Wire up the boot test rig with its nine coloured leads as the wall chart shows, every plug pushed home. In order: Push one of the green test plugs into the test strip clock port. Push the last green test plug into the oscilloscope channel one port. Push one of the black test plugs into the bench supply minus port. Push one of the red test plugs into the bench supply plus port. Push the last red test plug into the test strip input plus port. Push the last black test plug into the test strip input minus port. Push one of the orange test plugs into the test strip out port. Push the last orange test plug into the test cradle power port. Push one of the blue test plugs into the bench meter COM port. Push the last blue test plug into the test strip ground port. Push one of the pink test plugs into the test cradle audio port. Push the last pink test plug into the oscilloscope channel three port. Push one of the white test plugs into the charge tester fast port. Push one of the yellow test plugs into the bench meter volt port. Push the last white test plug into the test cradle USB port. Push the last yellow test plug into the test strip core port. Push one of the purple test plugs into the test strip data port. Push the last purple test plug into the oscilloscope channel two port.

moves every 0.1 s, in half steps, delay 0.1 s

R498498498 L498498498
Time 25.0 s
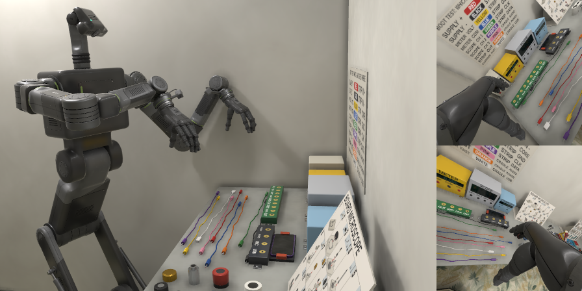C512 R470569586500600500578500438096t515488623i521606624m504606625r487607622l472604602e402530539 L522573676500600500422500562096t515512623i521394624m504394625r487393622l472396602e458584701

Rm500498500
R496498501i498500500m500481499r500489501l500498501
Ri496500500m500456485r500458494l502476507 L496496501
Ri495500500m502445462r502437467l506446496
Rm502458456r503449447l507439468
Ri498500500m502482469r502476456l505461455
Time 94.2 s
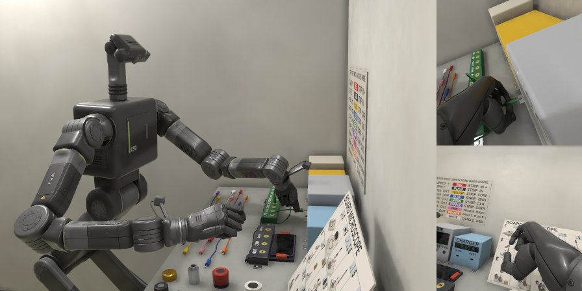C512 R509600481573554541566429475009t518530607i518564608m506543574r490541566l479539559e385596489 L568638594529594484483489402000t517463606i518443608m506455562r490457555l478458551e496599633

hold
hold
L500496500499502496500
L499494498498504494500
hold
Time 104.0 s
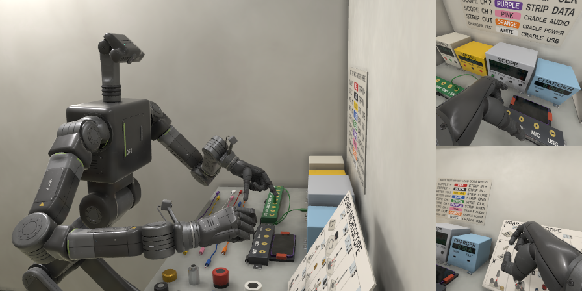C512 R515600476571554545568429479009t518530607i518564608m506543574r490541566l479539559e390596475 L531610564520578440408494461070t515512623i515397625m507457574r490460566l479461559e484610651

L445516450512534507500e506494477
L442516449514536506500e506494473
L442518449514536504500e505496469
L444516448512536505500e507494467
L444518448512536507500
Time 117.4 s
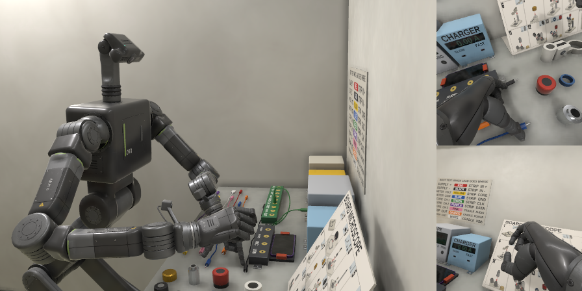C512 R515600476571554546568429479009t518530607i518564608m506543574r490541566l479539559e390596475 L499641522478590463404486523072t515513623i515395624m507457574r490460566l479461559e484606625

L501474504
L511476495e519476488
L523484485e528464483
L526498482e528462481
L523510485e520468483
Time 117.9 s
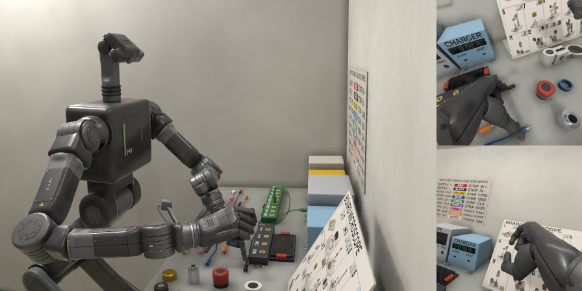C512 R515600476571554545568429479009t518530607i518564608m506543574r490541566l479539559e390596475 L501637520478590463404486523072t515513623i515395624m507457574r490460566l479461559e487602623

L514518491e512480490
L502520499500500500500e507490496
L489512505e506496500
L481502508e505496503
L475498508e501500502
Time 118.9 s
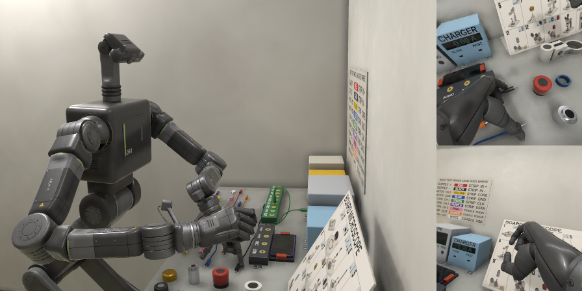C512 R515600476571554546568429479009t518530607i518564608m506543574r490541566l479539559e390596475 L497641520478590463404486523072t515513623i515395624m507457574r490460566l479461559e491598623

L487498506
hold
L499498502
Lt501493502i500503501
Lt501488502i500508502
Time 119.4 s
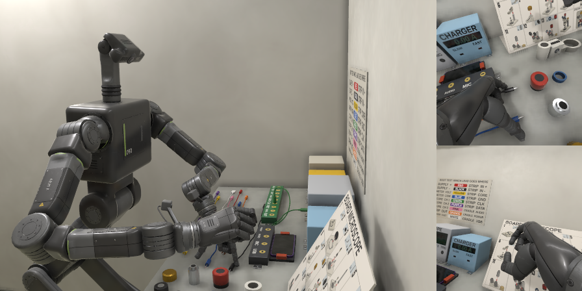C512 R515600476571554546568429479009t518530607i518564608m506543574r490541566l479539559e390596475 L494641520478590463404486523072t515513623i515395624m507457574r490460566l479461559e490599623

Lt500485501
Li500497499
hold
hold
Lt500509499i500503501
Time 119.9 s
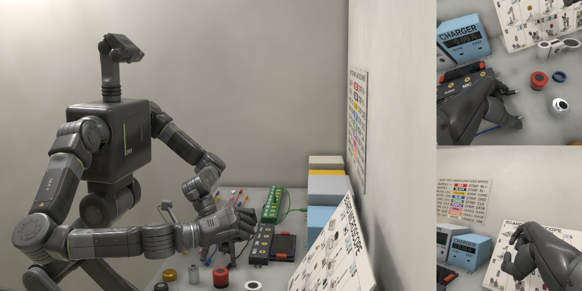C512 R515600476571554546568429479009t518530607i518564608m506543574r490541566l479539559e390596475 L494641520478590463404486523052t515495626i515400626m507457574r490460566l479461559e490599623

Lt500494501i500519502m500500498r500500498l500500499
Lt501498497i500504500m500500501r499500500l501500500
Lt500494494i500503499m500500501r500500501
Lt500496489i500503492l500500501
Lt501491484i500509490
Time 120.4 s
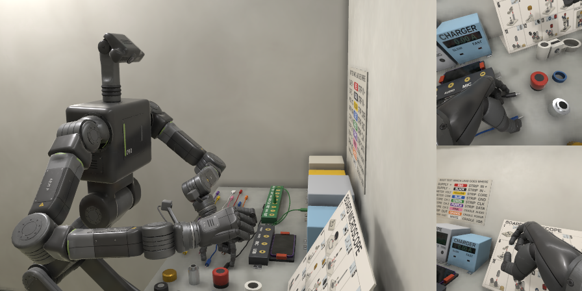C512 R515600476571554546568429479009t518530607i518564608m506543574r490541566l479539559e390596475 L494641520478590463404486523047t516493623i515407626m507457574r490460566l479461559e490599623

Lt501489487i500510485
Lt501488491i501510487
Lt500490497i501510492
Lt501489499i501510497
Lt501492500i501510500
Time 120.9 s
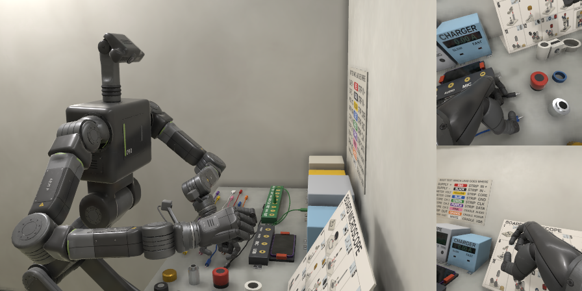C512 R515600476571554546568429479009t518530607i518564608m506543574r490541566l479539559e390596475 L494641520478590463404486523023t517478606i516425608m506457574r490459566l478461560e490599623

Li501505500
Li500505500
Lt499504499i501506498m500500499r500500499l500500499
Lt500497497i502512495m500500497r500500497l500500497
Lt500500501i500501500m499500500r499500500l501500500
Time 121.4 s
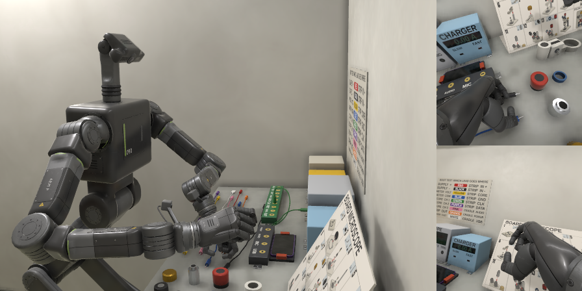C512 R515600476571554546568429479009t518530607i518564608m506543574r490541566l479539559e390596475 L494641520478590463404486523010t517471606i517435608m507457574r490459566l478461560e490599623

Lt500498501m500500501r500500501
hold
hold
L501496502
L501492502
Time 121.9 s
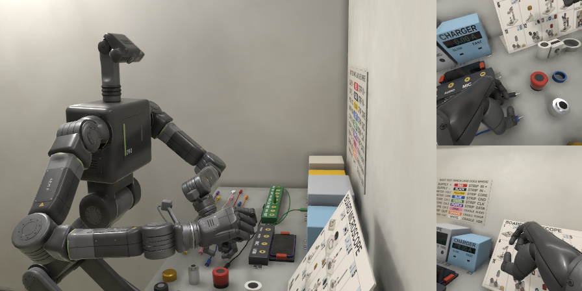C512 R515600476571554546568429479009t518530607i518564608m506543574r490541566l479539559e390596475 L494641520478590463404486523008t517470606i518436608m507457574r490459566l479461560e490599623

L501488502
L501488502
L502488501
L502486501
L503486503499500498500
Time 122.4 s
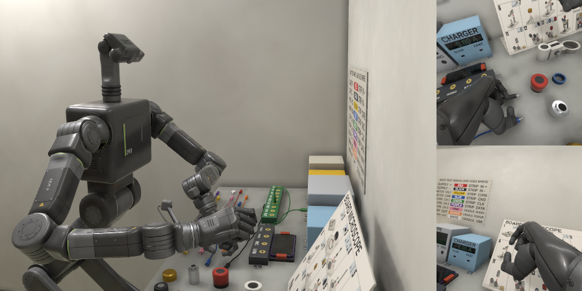C512 R515600476571554546568429479009t518530607i518564608m506543574r490541566l479539559e390596475 L495639520478590463404486523008t517470606i518436608m507457574r490459566l479461560e491598623

L503488503
L506492506499500496500
L509494508499500496500
L509498508499500496500
L506500506499500496500
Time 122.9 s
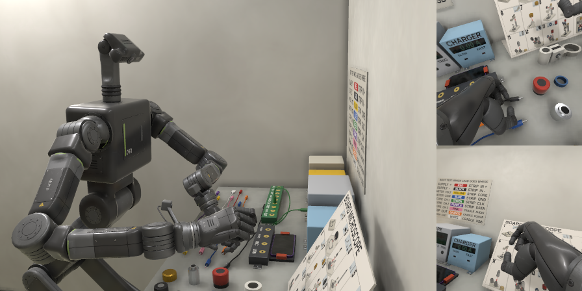C512 R515600476571554546568429479009t518530607i518564608m506543574r490541566l479539559e390596475 L497637521480591463403489523008t517470606i518436608m507457574r490459566l479461560e492598624

L507502508498500494500
L507500508
L507500508499500496500
L507502508498500494500
L507502508
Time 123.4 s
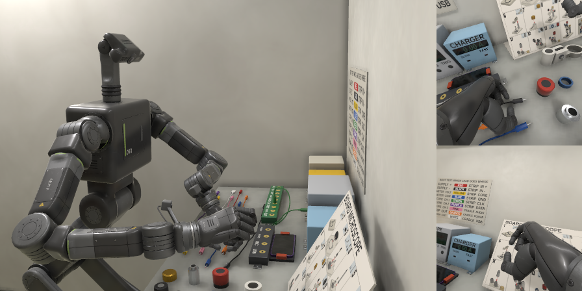C512 R515600476571554546568429479009t518530607i518564608m506543574r490541566l479539559e390596475 L499637523484591462403493523008t517470606i518436608m507457574r490459566l479461560e492598626

L507502508499500496500
L507500508498500494500
L507502508
L507502508499500496500
L507502508499500496500
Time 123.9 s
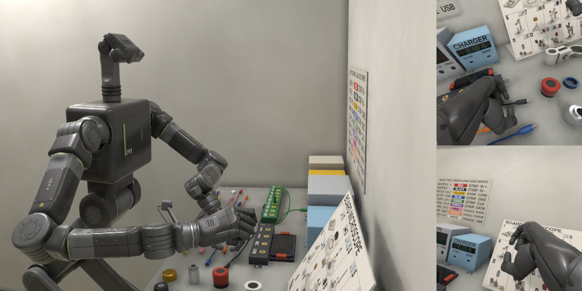C512 R515600476571554546568429479009t518530607i518564608m506543574r490541566l479539559e390596475 L501638525488591461403497523008t517470606i518436608m507457574r490459566l479461560e492599628

L506500506499500496500
L504500505499500496500
L501498504
hold
hold
L501498502
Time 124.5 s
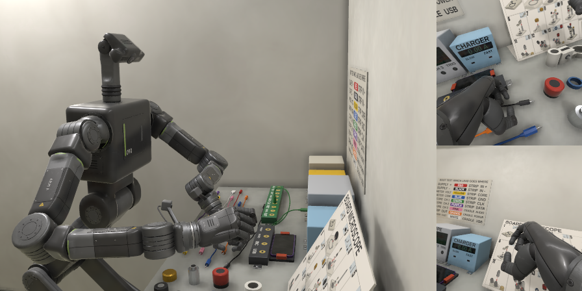C512 R515600476571554546568429479009t518530607i518564608m506543574r490541566l479539559e390596475 L503639526490591460403500524008t517470606i518436608m507457574r490459566l479461560e492599630

L500500500
L498506486499510502500
L493514471497522505500e505488488
L494522466497526505500
L494528468497524505500
L494532481499516502500
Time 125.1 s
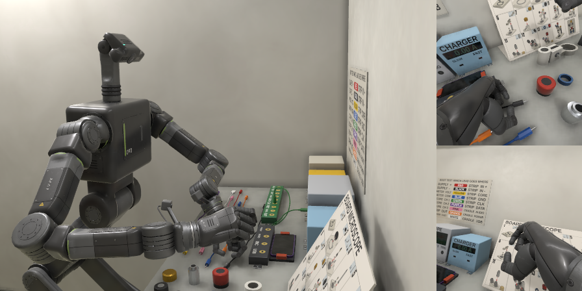C512 R515600476571554545568429479009t518530607i518564608m506543574r490541566l479539559e390596475 L502642520483590461407498535008t517470606i518436608m507457574r490459566l479461560e493598628

L496526495498506501500
L499514502
hold
hold
hold
